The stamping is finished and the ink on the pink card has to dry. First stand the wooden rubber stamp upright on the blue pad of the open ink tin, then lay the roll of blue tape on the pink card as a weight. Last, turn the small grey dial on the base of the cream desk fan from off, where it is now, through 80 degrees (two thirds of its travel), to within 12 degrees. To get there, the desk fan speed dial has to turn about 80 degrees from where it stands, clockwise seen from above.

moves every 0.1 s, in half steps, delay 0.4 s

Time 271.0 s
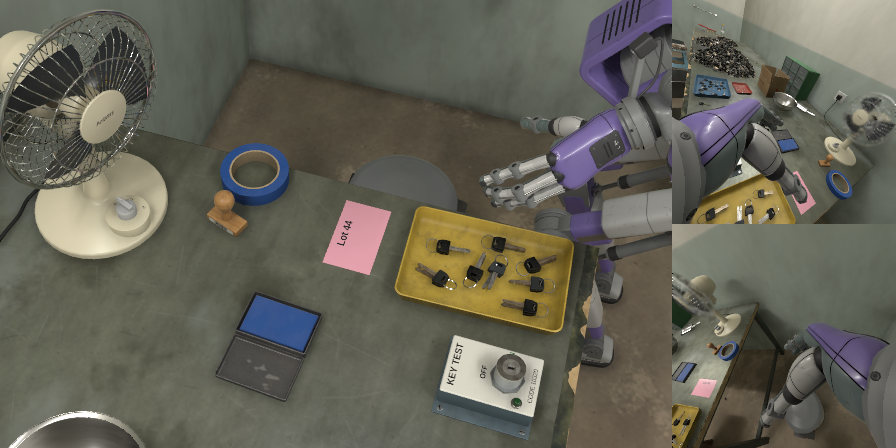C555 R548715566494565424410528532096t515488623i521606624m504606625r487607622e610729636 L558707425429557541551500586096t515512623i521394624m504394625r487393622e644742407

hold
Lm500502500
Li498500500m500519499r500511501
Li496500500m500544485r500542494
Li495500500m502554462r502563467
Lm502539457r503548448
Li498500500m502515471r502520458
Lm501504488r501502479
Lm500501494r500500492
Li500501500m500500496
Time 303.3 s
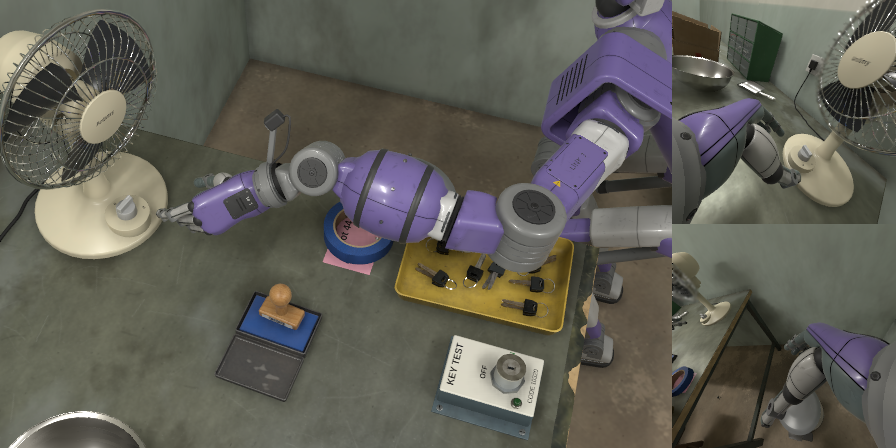C555 R548742566494565424410528532096t515488623i521606624m504606625r487607622e602758639 L447753440433557548561505579041t515492624i515415626m506456574r490460566e567738418

hold
hold
hold
hold
hold
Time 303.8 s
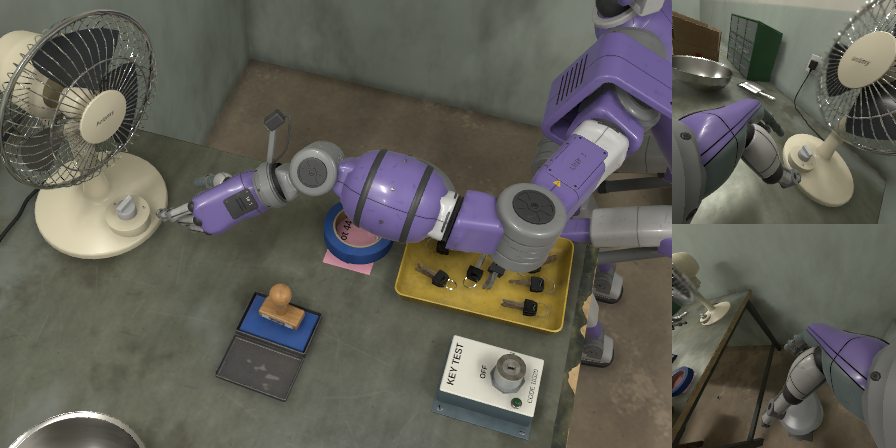C555 R548742566494565424410528532096t515488623i521606624m504606625r487607622e602758639 L447753440433557548561505579041t515492624i515415626m506456574r490460566e567738418

hold
hold
hold
hold
hold
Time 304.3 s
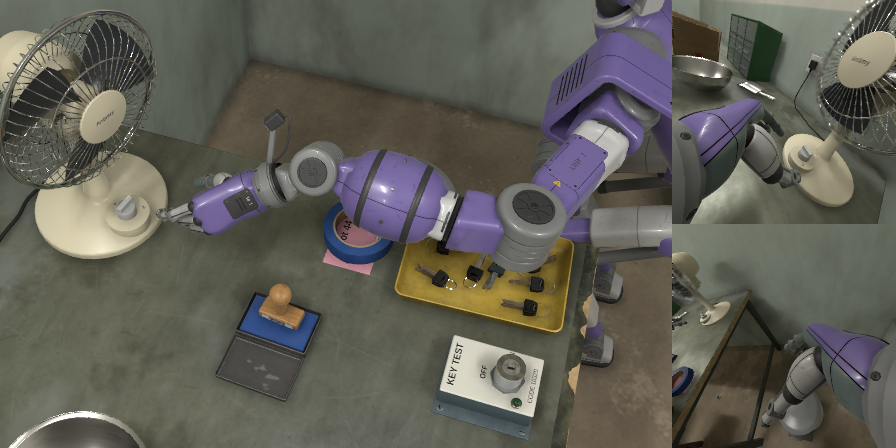C555 R548742566494565424410528532096t515488623i521606624m504606625r487607622e602758639 L447753440433557548561505579041t515492624i515415626m506456574r490460566e567738418

hold
hold
hold
hold
hold
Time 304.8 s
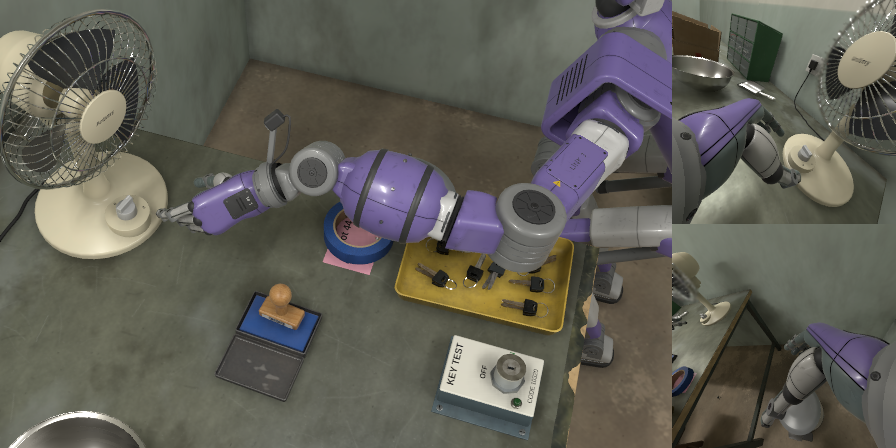C555 R548742566494565424410528532096t515488623i521606624m504606625r487607622e602758639 L447753440433557548561505579041t515492624i515415626m506456574r490460566e567738418

hold
hold
hold
hold
hold
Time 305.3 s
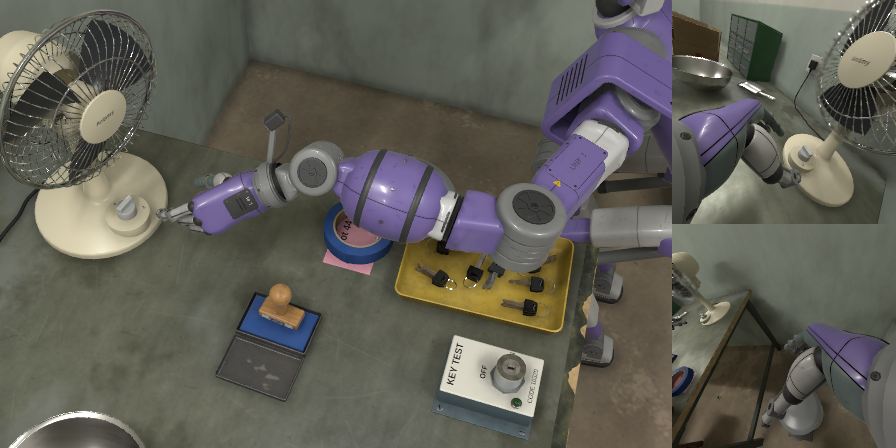C555 R548742566494565424410528532096t515488623i521606624m504606625r487607622e602758639 L447753440433557548561505579041t515492624i515415626m506456574r490460566e567738418

hold
hold
hold
hold
hold
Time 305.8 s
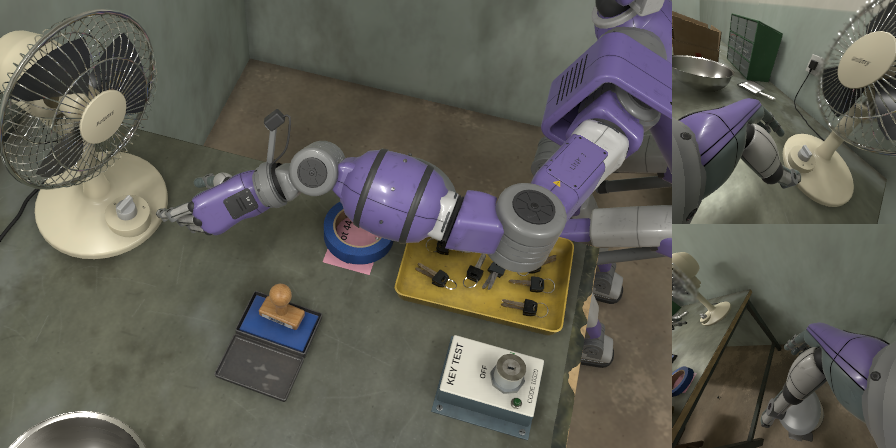C555 R548742566494565424410528532096t515488623i521606624m504606625r487607622e602758639 L447753440433557548561505579041t515492624i515415626m506456574r490460566e567738418

done
